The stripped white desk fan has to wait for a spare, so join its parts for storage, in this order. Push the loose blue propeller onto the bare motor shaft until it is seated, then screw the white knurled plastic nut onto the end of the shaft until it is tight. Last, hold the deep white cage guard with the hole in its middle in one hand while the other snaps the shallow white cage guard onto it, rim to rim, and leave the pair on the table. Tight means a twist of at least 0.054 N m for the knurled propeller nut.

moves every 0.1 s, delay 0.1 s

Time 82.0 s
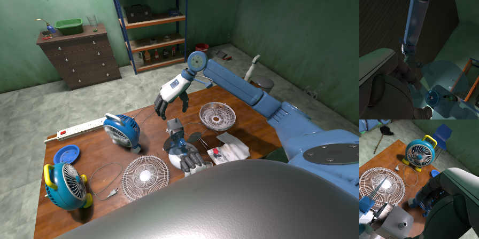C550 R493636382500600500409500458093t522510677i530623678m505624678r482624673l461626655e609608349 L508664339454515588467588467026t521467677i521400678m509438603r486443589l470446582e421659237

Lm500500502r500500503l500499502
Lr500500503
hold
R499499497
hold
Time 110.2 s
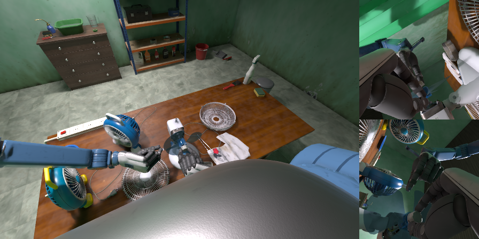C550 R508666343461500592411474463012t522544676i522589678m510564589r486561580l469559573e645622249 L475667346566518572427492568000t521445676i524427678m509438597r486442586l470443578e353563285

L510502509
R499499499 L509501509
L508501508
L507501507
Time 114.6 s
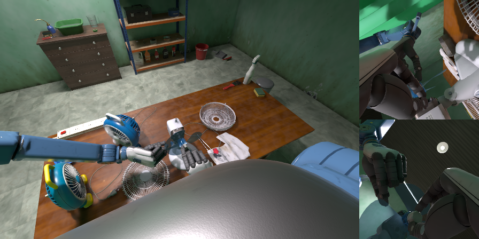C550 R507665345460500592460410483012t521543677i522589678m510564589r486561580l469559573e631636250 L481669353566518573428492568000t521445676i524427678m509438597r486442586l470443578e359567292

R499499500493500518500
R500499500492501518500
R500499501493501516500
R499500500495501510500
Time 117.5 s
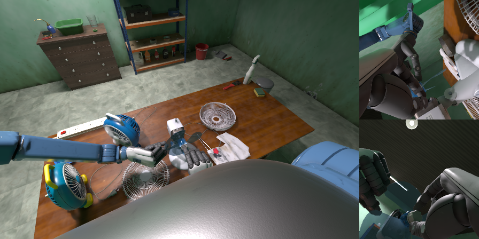C550 R507665345461500592492400497011t519545677i525590679m510563599r486559588l469558579e622642247 L481669353566518573428492568000t521444676i524427678m509438597r486442586l470443578e359567292

Rt502497499i498501499
Rt501495499i500503499
Rt498496500i503502500
Rt491499500i509500500
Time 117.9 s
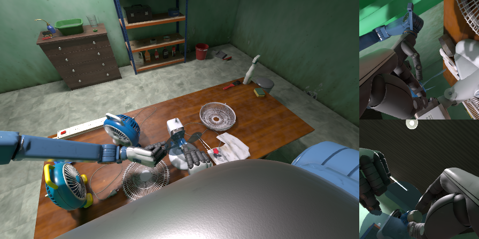C550 R507665345461500592492400497016t522541676i522593678m510563599r486559588l469558579e622642247 L481669353566518573428492568000t521444676i524427678m509438597r486442586l470443578e359567292

Rt484504500i515496500
Rt482509500i516492500l500500501
Rt488509500i511491500
Rt498510500i503490499
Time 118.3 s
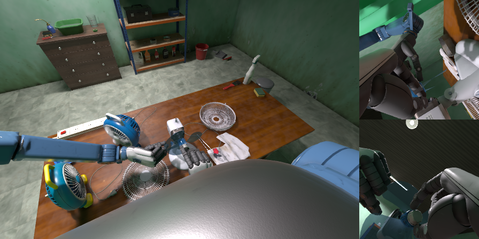C550 R507665345461500592492400497009t504545677i539589679m510563599r486559588l469558579e622642247 L481669353566518573428492568000t521444676i524427678m509438597r486442586l470443578e359567291

Rt506511499i496489498
Rt509512499i493488497
Rt509507500i494492498
Rt510506499i495493497
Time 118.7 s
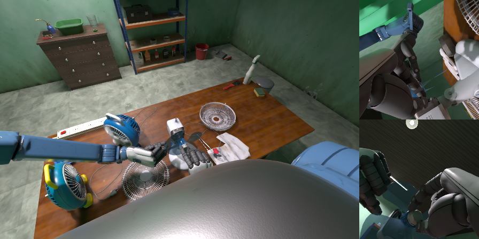C550 R507665345461500592492400497000t504552677i538582679m510563599r486559588l469558580e622642247 L481669353566518573428492568000t521444676i524427678m509438597r486442586l470443578e359567292

Rt511506499i494494497
Rt512506498i493494497
Rt513507498i493493497
Rt513508497i492492496
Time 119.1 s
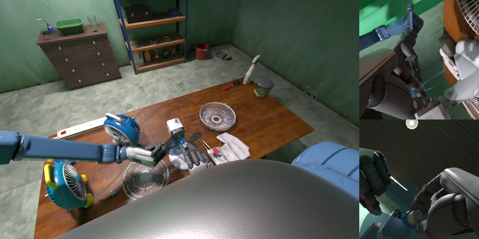C550 R507665345461500592492400497006t509547677i533587679m510563599r486559588l469558580e622642247 L481669353566518573428492568000t521444676i524427678m509438597r486442586l470443578e359567292

Rt513509497i493490497
Rt512511497i494489497
Rt510512497i496488497
Rt504499499i497499499
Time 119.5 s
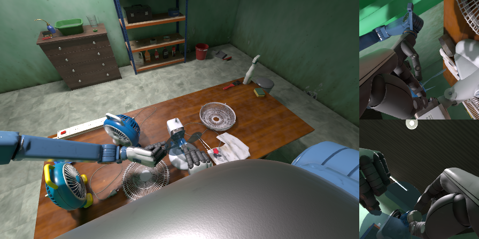C550 R507665345461500592492400497012t520544677i524591679m510563599r486559588l469558580e622642247 L481669353566518573428492568000t521444676i524427678m509438597r486442586l470443578e359567292

Rt501496499i499502499
Rt499496499i501502499
Rt493498500i506501500
Rt486502500i513497500
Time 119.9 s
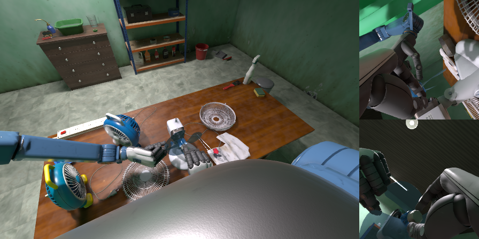C550 R507665345461500592492400497017t521540676i523594678m510563599r486559588l469558580e622642247 L481669353566518573428492568000t521444676i524427678m509438597r486442586l470443578e359567292

Rt482507500i517493500
Rt485509500i514491500
Rt494509500i506491499
Rt504511499i498490498
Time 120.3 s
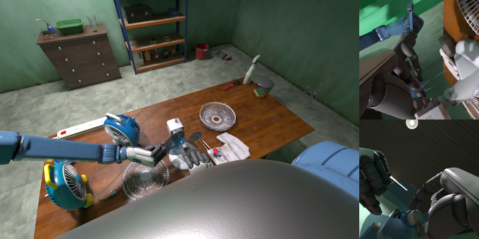C550 R507665345461500592492400497007t502547677i541587679m510563599r486559588l469558580e622642247 L481669353566518573428492568000t521444676i524427678m509438597r486442586l470443578e359567292

Rt509512499i494488497
Rt510508500i494491498
Rt510507500
Rt511506499i494493497
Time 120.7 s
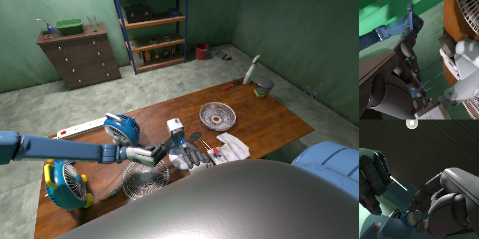C550 R507665345461500592492400497001t505551677i539583679m510563599r486559588l469558580e622642247 L481669353566518573428492568000t521444676i524427678m509438597r486442586l470443578e359567292

Rt511507498i493493497
Rt512507497i492493496
Rt513508497i492492496
Rt513509497i492490496
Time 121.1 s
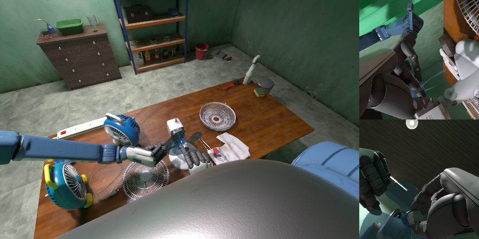C550 R507665345461500592492400497009t512545677i531589679m510563599r486559588l469558580e622642247 L481669353566518573428492568000t521444676i524427678m509438597r486442586l470443578e359567292

Rt512511497i493489497
Rt510512497i495488497
Rt503500500i497499500
Rt500497499i499502499
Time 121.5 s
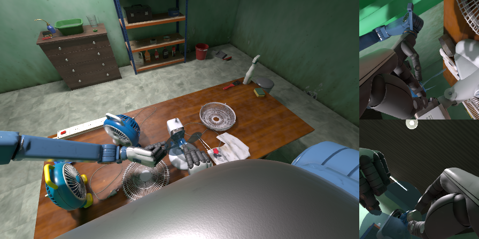C550 R507665345461500592492400497011t523544677i522591679m510563599r486559588l469558580e622642247 L481669353566518573428492568000t521444676i524427678m509438597r486442586l470443578e359567292

Rt499495499i500503499
Rt496497499i503502499
Rt489500500i510499500
Rt483505500i516495500
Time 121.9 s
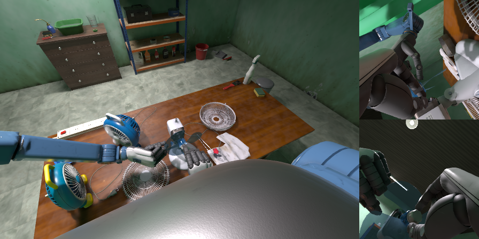C550 R507665345461500592492400497017t520540676i523594678m510563599r486559588l469558580e622642247 L481669353566518573428492568000t521444676i524427678m509438597r486442586l470443578e359567292

Rt483509500i517492500
Rt490509500i509491500
Rt500510500i501490499
Rt507511500i494488498
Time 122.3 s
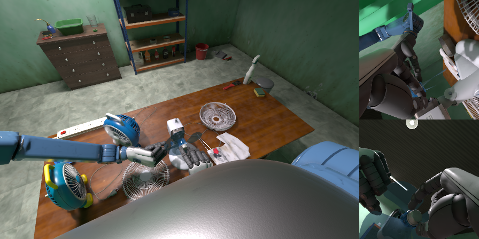C550 R507665345461500592492400497004t502549677i541585678m510563599r486559588l469558580e622642247 L481669353566518573428492568000t521444676i524427678m509438597r486442586l470443578e359567292

Rt509511499i494489497
Rt510506500i495492498
Rt510506499i495493497
Rt511506498i494493497
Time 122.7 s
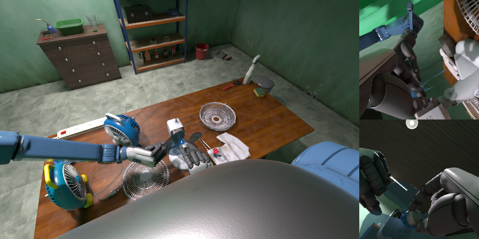C550 R507665345461500592492400497001t506551677i538583679m510563599r486559588l469558580e622642247 L481669353566518573428492568000t521444676i524427678m509438597r486442586l470443578e359567292

Rt512506498i493493497
Rt512507497i492493496
Rt513508497i492492496
Rt512509497i493490497
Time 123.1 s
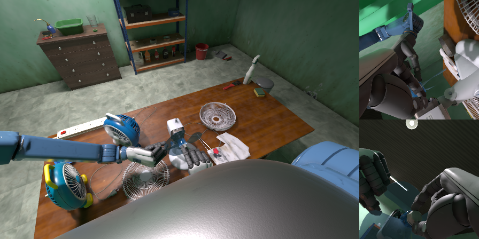C550 R507665345461500592492400497009t515546677i529589679m510563599r486559588l469558580e622642247 L481669353566518573428492568000t521444676i524427678m509438597r486442586l470443578e359567292

Rt510510497i494489497
Rt508511497
Rt502498499i497501499
Rt500495500i499504500
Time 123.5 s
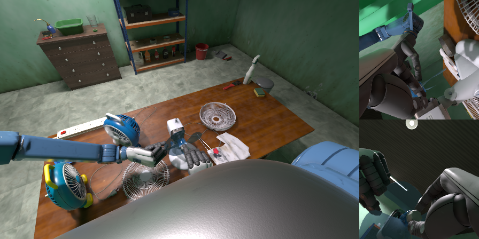C550 R507665345461500592492400497011t522544677i522590679m510563599r486559588l469558580e622642247 L481669353566518573428492568000t521444676i524427678m509438597r486442586l470443578e359567292

Rt498495500i501503500
Rt492498500i507501500
Rt485503500i514497500
Rt482508500i517493500
